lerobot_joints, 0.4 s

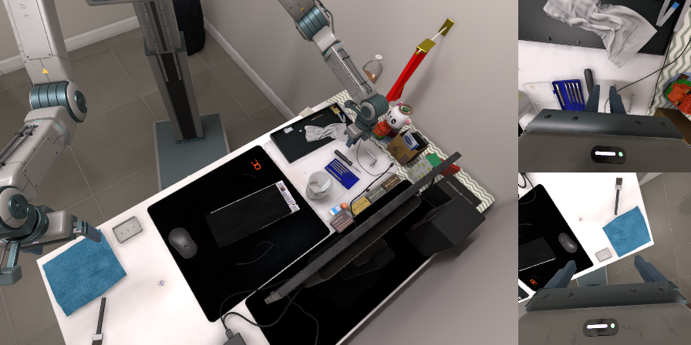R joints 48 0 68 0 -116 0, 725 -239 1084, 0 0 -100, 0 -100 0, 110. L joints 9 43 62 44 -78 -1, 463 649 821, 0 0 -100, -32 95 -1, 17. Torso joints 916. Camera 952 102 1720, -43 16 -89, 23 97 6
{"right_j1.pos": 48.0, "right_j2.pos": 0.0, "right_j3.pos": 67.7, "right_j4.pos": -0.1, "right_j5.pos": -115.5, "right_j6.pos": 0.0, "right_grip.pos": 100, "left_j1.pos": 8.5, "left_j2.pos": 43.0, "left_j3.pos": 61.8, "left_j4.pos": 43.9, "left_j5.pos": -77.6, "left_j6.pos": -0.7, "left_grip.pos": 16, "t1.pos": 915.9}

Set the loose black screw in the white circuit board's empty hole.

{"right_j1.pos": 47.9, "right_j2.pos": 0.0, "right_j3.pos": 67.9, "right_j4.pos": 0.0, "right_j5.pos": -115.6, "right_j6.pos": 0.0, "right_grip.pos": 100, "left_j1.pos": 14.6, "left_j2.pos": 41.7, "left_j3.pos": 49.5, "left_j4.pos": 42.0, "left_j5.pos": -73.7, "left_j6.pos": -8.0, "left_grip.pos": 13, "t1.pos": 915.9}
